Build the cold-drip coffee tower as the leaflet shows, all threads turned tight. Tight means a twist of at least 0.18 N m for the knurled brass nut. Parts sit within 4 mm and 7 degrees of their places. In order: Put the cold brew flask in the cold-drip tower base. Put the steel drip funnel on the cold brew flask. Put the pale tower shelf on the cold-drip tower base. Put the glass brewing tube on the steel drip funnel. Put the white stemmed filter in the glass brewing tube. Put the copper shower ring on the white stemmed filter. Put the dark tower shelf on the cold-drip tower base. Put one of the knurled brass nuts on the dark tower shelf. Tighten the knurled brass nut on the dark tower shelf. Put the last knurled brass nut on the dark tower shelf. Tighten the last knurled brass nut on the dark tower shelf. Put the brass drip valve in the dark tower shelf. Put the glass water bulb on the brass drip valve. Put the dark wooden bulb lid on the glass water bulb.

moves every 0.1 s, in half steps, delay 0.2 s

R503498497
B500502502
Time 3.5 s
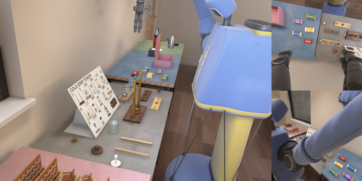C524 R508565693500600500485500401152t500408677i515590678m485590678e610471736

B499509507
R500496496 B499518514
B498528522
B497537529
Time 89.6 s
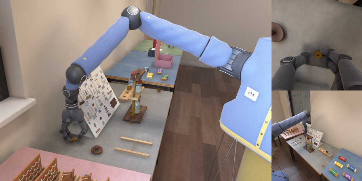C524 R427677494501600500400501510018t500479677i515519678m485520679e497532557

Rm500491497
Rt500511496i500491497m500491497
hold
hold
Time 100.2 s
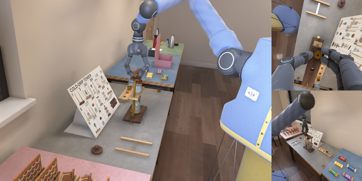C524 R504606553501600500400501498024t500477676i515523678m485524678e582493626

R501498503500408500500t500504501i500496500m500493500
R501500503500414500500t500509501m500491500
R502500501497428501500m500496500e506494496
R503498499500452500500t500505500i500496500m500501500
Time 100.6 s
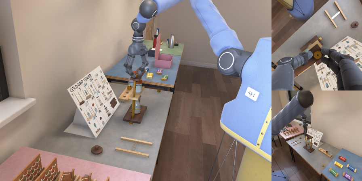C524 R504606554500600501426501433022t500477676i515522678m485522678e583489623

R503496499500476500500t500499499i500496500
R501498496500496500500t500505498i500497499m500495499
R503498499499512502500t500514495i500492497m500488497
R503496499500526500500t500517493i500491496m500487496
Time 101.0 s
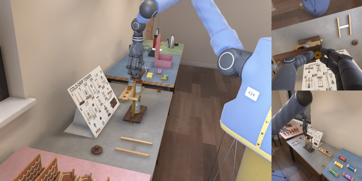C524 R503606554501600500449500414018t500480677i515519678m485521678e583487622

R503496497500538500500t500517493i500491496
R503496497500548500500t500518492i500489496m500486495
R503496497500554500500t500520491i500488495m500485494
R503496497500552500500t500522490i500486494m500483493
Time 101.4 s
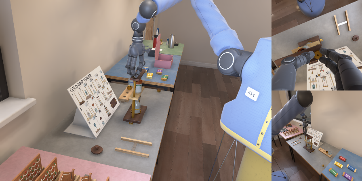C524 R504607554500600500432500427014t500482677i515518677m485519678e583489623

R503496497502548501500t500520491i500487495m500484494
R503496497502542501500t500522490i500486494m500483493
R503496497500538500500i500486495
R503496497499534502500t500517493i500490496m500487495
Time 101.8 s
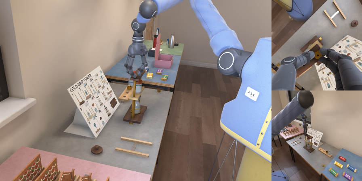C524 R504607554500600500412501453014t500482676i515518677m485519678e582491624

R503496497499528502500t500519492i500489496m500485495
R503496497500522500500t500518493m500486495
R503496497500516500500t500516493i500490496m500487495
hold
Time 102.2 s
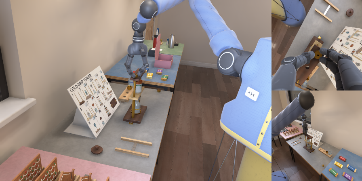C524 R504607553500600500402500478014t500482676i515518677m485519678e582492625

Rt500517493i500489496m500486495
Rt500519492i500487495m500484494
Rt500517493i500489496m500485495
R503496497500506500500t500520491i500486495m500483493e500500500
R503496497500516500500t500522490i500485494m500481492
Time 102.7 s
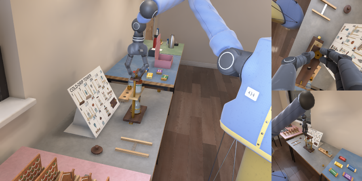C524 R504607553500600500401500483014t500482676i515518677m485519678e582493626

R503496497500524500500
R503496497500528500500
R503496497500528500500
R503496497500526500500
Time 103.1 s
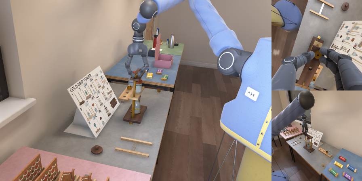C524 R504607553500600500400500496013t500483676i515518677m485519678e582493625

R503496497500520500500
hold
hold
R503496497500506500500
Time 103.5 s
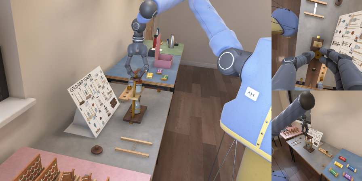C524 R504607553500600500401500512013t500483676i515518677m485519678e581493626

R503496497500510500500
R503496497500512500500
R503496497500512500500
R503496497500512500500
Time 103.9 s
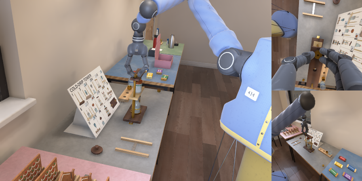C524 R504607553501600500401501516013t500483676i515518677m485519678e581494626

R503496497500510500500
hold
hold
Rt500516494i500489496m500485495
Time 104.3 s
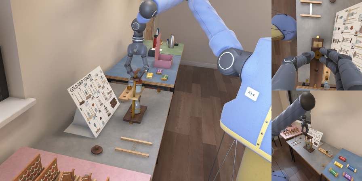C524 R504607553501600500403501525013t500483676i515518677m485519678e581494626

Rt500505498i500496499m500495498
Rt500499500i500501500m500501500
Rt500498500i500502500m500502500
Rt500497500i500503500m500503500
Rt500496500i500504500m500504500
Rt500494500i500505500m500504500
Ri500503500m500503499
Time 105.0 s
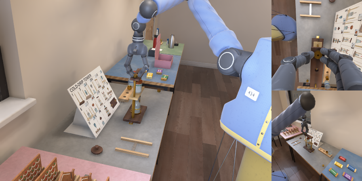C524 R504606553501600500403501525020t500480677i515521678m485523679e581494626

Ri500501500m500501499
Rm500499500
hold
hold
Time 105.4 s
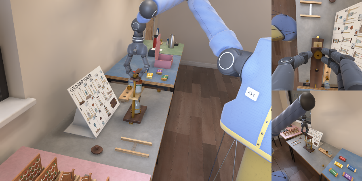C524 R504606553501600500403501525028t500474677i515525678m485525678e581494626

R501496503499492502500
R500496504499478502500
R501498503500454500500e503494497
R502498501500430500500
R502496501500412500500
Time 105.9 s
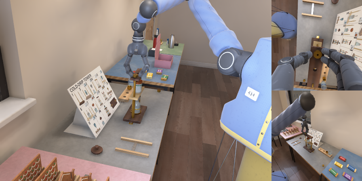C524 R504606553500600500401500514028t500474677i515525678m485525678e582494627

R502496501500404500500
R501496503500400500500e505484491
R501496503500400500500
R502496501500400500500
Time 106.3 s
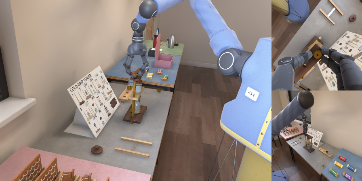C524 R503606554501600500417501444028t500474677i515525678m485525678e583490624

R500498500499400502500e505488491
R499498502499402502500
R500496500500402500500
R501498498500402500500t500503500i500498500m500497500
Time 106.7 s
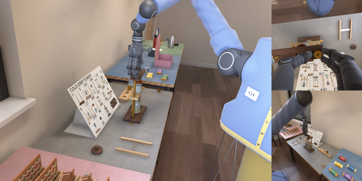C524 R503606554500600500476500403028t500474677i515525678m485525678e584486621

R499498497498406499500t500505500i500490500m500494500e502488490
R499498497500416500500t500505500
R501496498500436500500t500505500i500495500m500494500
R501496498500462500500t500505500i500502500m500500499
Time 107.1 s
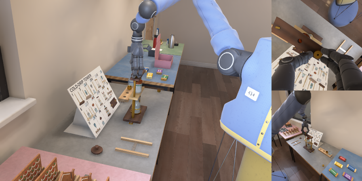C524 R502607554500600500542500409020t500478677i515521679m485521678e584483618

R502498501499488502500t500506498i500493498m500495498
R502498501499508502500t500513494i500486495m500490496
R504496501500532500500t500514493i500483494m500486495
R504496500500554500500t500515493i500483494m500486495
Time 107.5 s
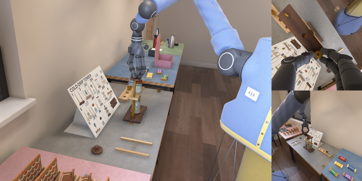C524 R502607554500600500554500416015t500482676i515520679m485519678e585483618

R504496500502576501500t500516493i500482493m500484494
R506496500502588501500t500519491i500481492m500484493e496516511
R506496500500584500500t500520491i500480492m500483494
R506496500500576500500
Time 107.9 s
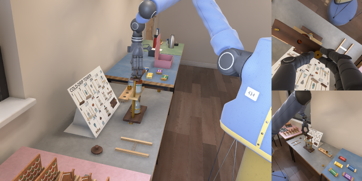C524 R503607554500600500508500400014t500482676i515519678m485518677e584485620

R504496500500568500500m500484494
R505496498502560501500
R505496498502554501500e496506505
R505496498500548500500
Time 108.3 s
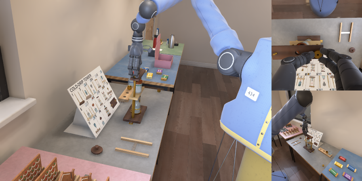C524 R503607554500600500462500407013t500482676i515519678m485517678e584488622

R505496498500542500500t500519491i500482493m500485494
R505496498500536500500t500513494i500486495m500489496
R503496497500530500500
R503496497500526500500t500515494
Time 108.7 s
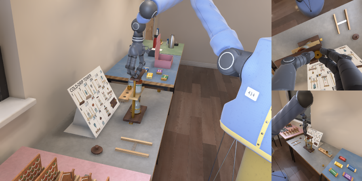C524 R503607554500600500431500427013t500482676i515518678m485517678e583489624

R504496500500516500500
Rt500514494i500487495m500490496
Rt500515494i500485495m500489496
Rt500517493i500484494m500487495
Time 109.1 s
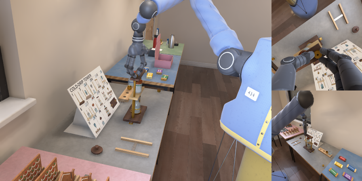C524 R503607554500600500423500436014t500481676i515518678m485517678e583490624

Rt500521490i500481492m500484493
R503496497500510500500
R503496497500522500500
R503494497500526500500t500518492i500483493m500486495
R503494497500528500500
R503496497500528500500t500514494i500487495m500490496
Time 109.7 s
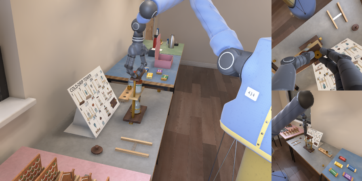C524 R503607554500600500417500444013t500482676i515518678m485517677e583491625

R503496497500526500500t500516493i500485494m500488495
R503494497502516501500t500518492i500483494m500486495
Rt500521491i500481493m500484494
hold
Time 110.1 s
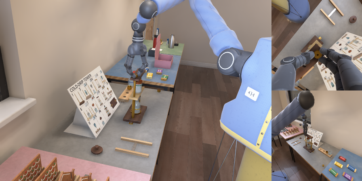C524 R503607554500600499409500459014t500481676i515518678m485517677e583492625

hold
R503496499500512500500m500485494
R503496497500522500500e499502502
R503496497500528500500
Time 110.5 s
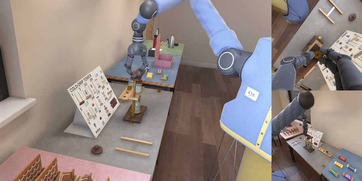C524 R503607554500600500407500462013t500481676i515518678m485517678e582492625

R503496497500528500500t500519492i500484493m500487495
R503496497500526500500t500521491i500482493m500485494
R503496497500524500500
R503496497500514500500
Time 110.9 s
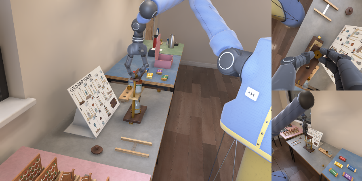C524 R504607554500600500402500479013t500481676i515518678m485517678e582492625

Ri500482492
hold
R503496497500500500500
R503494497500502500500
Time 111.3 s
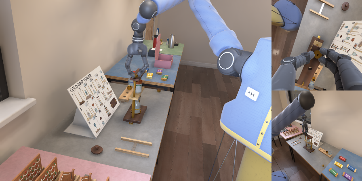C524 R504607554500600500400500490013t500481676i515518678m485517678e582493626

R503494497500512500500
R503496497500522500500
R503496497500526500500
R503494497500526500500
R503494497500526500500
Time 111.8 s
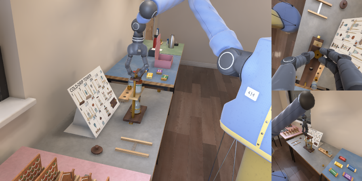C524 R504607554500600500400500501013t500482676i515518678m485517678e581493626

R501496496500524500500
R501496496500514500500
hold
hold
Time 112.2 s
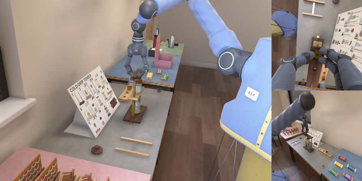C524 R504607554501600500402501519013t500481676i515518678m485517678e581494626

Rt500516493i500486495m500489496
Rt500505498i500495499m500496499
Rt500499500i500501500m500501500
Rt500498500i500502500m500502500
R503496497t500497500i500503500m500503500
Rt500496500i500504500m500504500
Rt500495500i500505500m500505500
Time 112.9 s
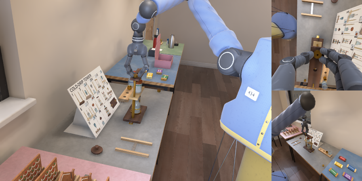C524 R504607553501600500402501520018t500479676i515520678m485519678e581494626

Rt500497500m500505499
Rm500503500
Rm500501500
hold
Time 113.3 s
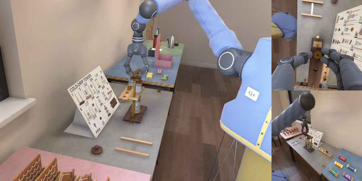C524 R504607553501600500402501519027t500474676i515524678m485524678e581494626

hold
R503496499500492500500
R503496499500478500500
R504496501499450502500
R504498501499426502500e508490495
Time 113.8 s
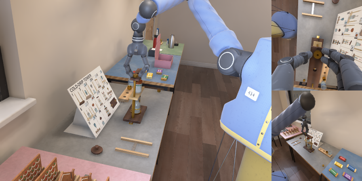C524 R504607553501600500401501515028t500474676i515525679m485525678e581494626

R502498501500410500500
R502496501500406500500
R501496503500404500500
R501498503500404500500
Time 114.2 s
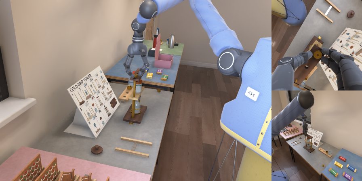C524 R503607554500600500411500454028t500474676i515525679m485525678e582491624

R500498500500404500500e504486491
R500498500500402500500
R500496500500404500500
R498496499498404499500e504488491
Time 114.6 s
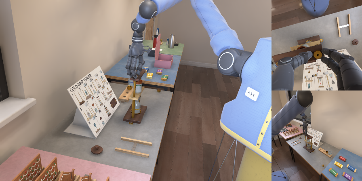C524 R503607554500600501463501407028t500474676i515525679m485525678e583487622

R498496499498404499500
R501496498499402502500
R501496498499402502500
R501498498500400500500e501484487
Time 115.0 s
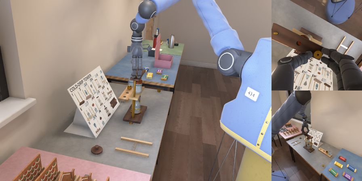C524 R502607554501600500523500403028t500474676i515525679m485525678e584485620

R500498496500400500500
R500496496499400502500
R501496496499400502500
R503498497500400500500e501484485
